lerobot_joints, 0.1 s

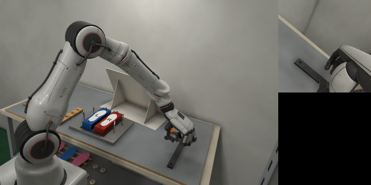R joints 29 20 109 -62 47 80, 532 -374 71, 0 1 -100, 9 -100 -1, 18, tips 24 38 154, 25 94 156, 9 62 106, -14 57 94, -30 55 85. Torso joints 501. Base. Camera -344 -496 683, 85 34 -39, 42 -90 11
{"j1.pos": 29.1, "j2.pos": 20.1, "j3.pos": 108.6, "j4.pos": -62.1, "j5.pos": 46.9, "j6.pos": 79.7, "grip.pos": 13, "thumb_x.pos": 23.9, "thumb_y.pos": 38.4, "thumb_z.pos": 154.4, "index_x.pos": 24.5, "index_y.pos": 94.2, "index_z.pos": 156.1, "middle_x.pos": 9.2, "middle_y.pos": 61.6, "middle_z.pos": 105.5, "ring_x.pos": -14.3, "ring_y.pos": 56.7, "ring_z.pos": 94.1, "little_x.pos": -30.0, "little_y.pos": 55.5, "little_z.pos": 84.6, "t1.pos": 501.2, "forward.pos": 0.0, "left.pos": 0.0, "turn_left.pos": 0.0}

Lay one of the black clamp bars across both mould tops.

{"j1.pos": 28.9, "j2.pos": 24.0, "j3.pos": 108.0, "j4.pos": -65.4, "j5.pos": 48.0, "j6.pos": 87.7, "grip.pos": 13, "thumb_x.pos": 24.0, "thumb_y.pos": 38.3, "thumb_z.pos": 154.4, "index_x.pos": 24.5, "index_y.pos": 94.2, "index_z.pos": 156.0, "middle_x.pos": 9.2, "middle_y.pos": 61.7, "middle_z.pos": 105.2, "ring_x.pos": -14.6, "ring_y.pos": 56.9, "ring_z.pos": 94.1, "little_x.pos": -30.3, "little_y.pos": 55.4, "little_z.pos": 84.5, "t1.pos": 501.2, "forward.pos": -0.1, "left.pos": 0.0, "turn_left.pos": 0.0}
